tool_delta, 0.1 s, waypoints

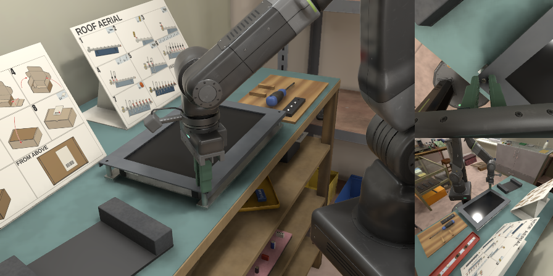R -26 490 747, 0 100 0, -35 0 94, 15. Base. Camera 549, -2 47 88, 100 4 0

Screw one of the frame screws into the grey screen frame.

R500500500500500428500 B500500500
